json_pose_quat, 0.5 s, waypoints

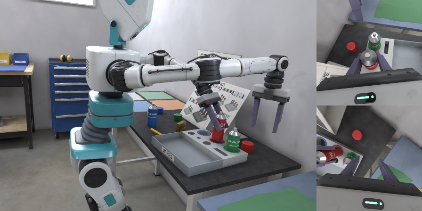R 601 -417 168, 0 0 -100, 46 -89 0, 75. L 508 -271 114, 28 -55 -79, -89 -46 0, 51. Base. Camera -148 -1114 489, 35 89 -28, 94 -35 8
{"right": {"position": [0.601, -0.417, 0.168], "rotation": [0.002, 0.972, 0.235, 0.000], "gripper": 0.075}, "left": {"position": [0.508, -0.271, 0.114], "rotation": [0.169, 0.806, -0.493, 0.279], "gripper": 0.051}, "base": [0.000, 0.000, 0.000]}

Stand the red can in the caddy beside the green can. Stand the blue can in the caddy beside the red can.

{"right": {"position": [0.600, -0.417, 0.168]}, "left": {"position": [0.508, -0.271, 0.101], "gripper": 0.046}}
